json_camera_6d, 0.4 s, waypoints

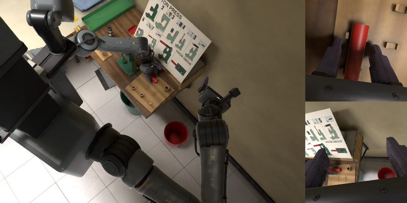R 240 -46 908, 30 -47 83, 79 61 6, 94. L -2 -146 1427, 20 55 81, -70 66 -28, 46. Base. Camera 1310, 3 -36 -93
{"right": {"position": [0.240, -0.046, 0.908], "rotation": [0.536, -0.634, -0.557, 0.789, 0.612, 0.063], "gripper": 0.094}, "left": {"position": [-0.002, -0.146, 1.427], "rotation": [0.690, 0.508, -0.516, -0.696, 0.661, -0.281], "gripper": 0.046}, "base": [0.000, 0.000, 0.000]}

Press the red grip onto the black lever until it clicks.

{"right": {"position": [0.240, -0.046, 0.908], "rotation": [0.536, -0.634, -0.557, 0.789, 0.612, 0.063], "gripper": 0.094}, "left": {"position": [-0.002, -0.147, 1.427], "rotation": [0.690, 0.508, -0.516, -0.696, 0.662, -0.279], "gripper": 0.009}, "base": [0.000, 0.000, 0.000]}
